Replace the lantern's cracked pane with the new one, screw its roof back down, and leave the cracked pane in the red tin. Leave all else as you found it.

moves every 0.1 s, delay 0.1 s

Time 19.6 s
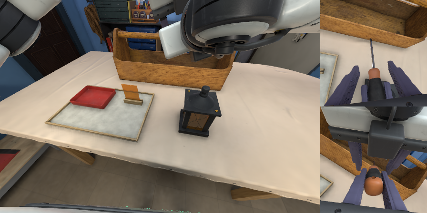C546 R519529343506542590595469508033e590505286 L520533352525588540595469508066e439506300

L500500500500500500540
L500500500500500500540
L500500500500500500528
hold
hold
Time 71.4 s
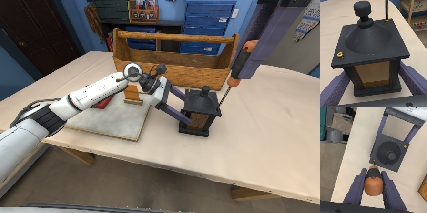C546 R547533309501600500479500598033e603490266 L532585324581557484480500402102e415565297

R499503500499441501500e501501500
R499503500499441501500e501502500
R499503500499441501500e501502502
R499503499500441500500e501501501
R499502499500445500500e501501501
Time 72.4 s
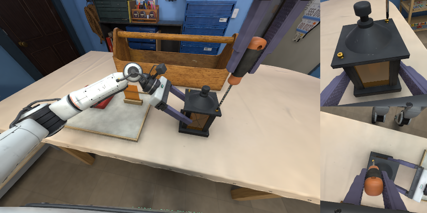C546 R547531309500600500402500520032e602488264 L532585324581557484480500402102e415565297

R500500500500558500500
R501499499500558500500e495488488
R501499499500558500500
R500499499501558500500
R500500499501558500500
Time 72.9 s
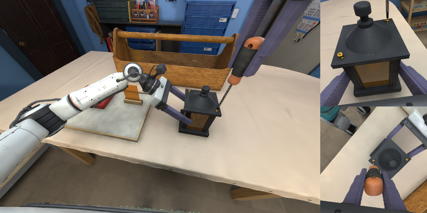C546 R547532309500600500472500596032e599481258 L532585324581557484480500402102e415565297

R500500499500558500500
R500500499500558500500e495494495
R500499499500558500500e499499499
R500500499500558500500e501501500
R499500499500558500500e501501501
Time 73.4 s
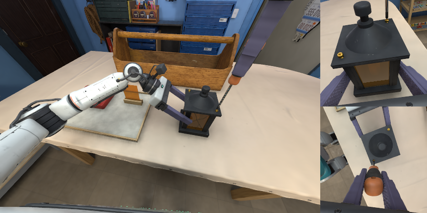C546 R547531309500600500573500569032e597477254 L532585324581557484480500402102e415565297

R499500499500558500500e500500500
R500500499500558500500e500500500
R500500499500558500500e500500500
R500499499500558500500e498498499
R499499500500558500500e498499499
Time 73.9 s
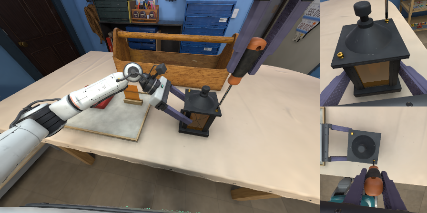C546 R547532309500600500594500467032e597477254 L532585324581557484480500402102e415565297

R499499500500558500500e498499500
R500500500500558499500e500500501
R500500500500558499500e501501502
R500501499500554500500
R500504499500534500500
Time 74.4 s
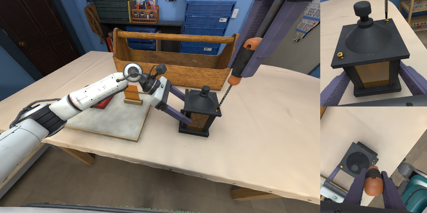C546 R547532309500600500506500400032e597476254 L532585324581557484480500402102e415565297

R499506499500508500500
R500505500500478500500e503504503
R500503500499454500500e507510508
R501503500499443500500
R501503499500441501500
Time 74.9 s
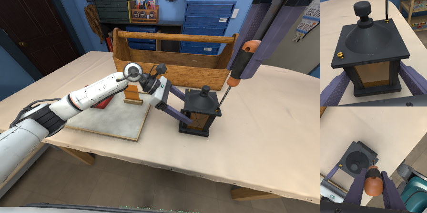C546 R547533309501600500539500408032e597477255 L532585324581557484480500402102e415565297

R501503499500441501500
R501503500500441501500e509513511
R500503500499441500500
R500503500500441500500
R501503500500440501500
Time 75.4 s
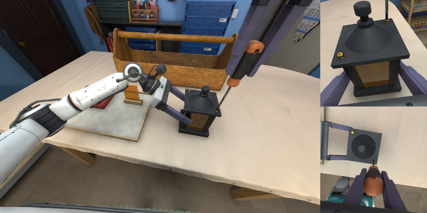C546 R547533309501600500600499492032e602485262 L532586324581557484480500402102e415565297

R501503500499440501500e506514510
R500503501499441501500
R500503500500441501500e502506503
R500503500500441501500e502503500
R500503500500441501500e502501499
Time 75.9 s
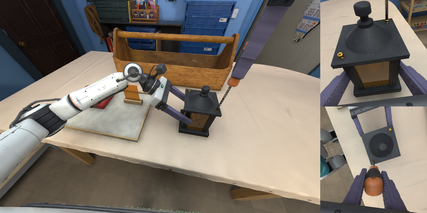C546 R547533309501600500552499585032e604490266 L532585324581557484480500402102e415564297

R499503501499440501500e501502501
R499503501499440501500e501501500
R499503500499441501500e501502502
R499503500500441501500e502502501
R499503499500440501500e501501500
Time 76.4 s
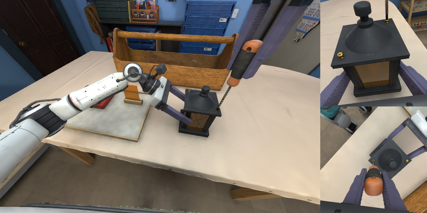C546 R547533309501600500448500586032e603490266 L532585324581557484480500402102e415565297

R499503500499441500500e501502501
R499503500499441500500e500501501
R499503500499445500500e501502501
R500503499499465501500
R500503499499486501500
